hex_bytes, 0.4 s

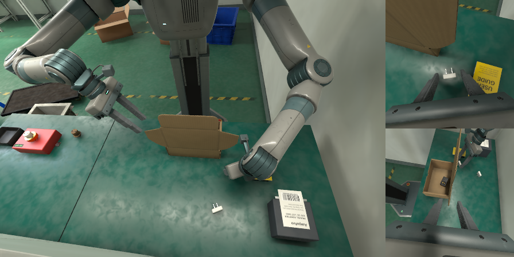R -229 479 374, 46 88 -6, -11 -1 -99, 46. L 115 698 283, -10 94 33, 95 -1 32, 69. Base. Camera 1521, -7 81 58, 100 8 0

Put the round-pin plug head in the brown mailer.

800800800800800800A3E7FE8048018027F5801C47800800800
